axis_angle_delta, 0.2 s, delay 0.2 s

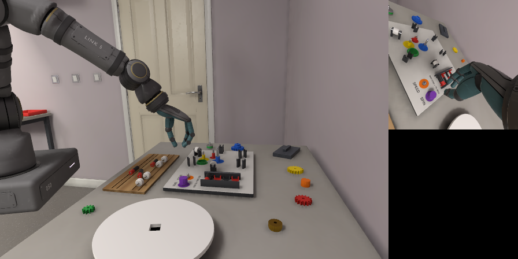R 523 -10 137, -1 0 -100, 100 2 -1, 12, tips 12 27 104, 20 52 105, 5 52 105. Base. Camera 502 -658 319, 10 97 -22, 99 -11 -5

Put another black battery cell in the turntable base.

position: -2.6 4.5 -1.9; rotation: -0.19 0.52 0.83 7.4; gripper: 1.2; thumb: 0.0 0.0 0.0; index: 0.0 0.0 0.0; middle: 0.0 0.1 0.0
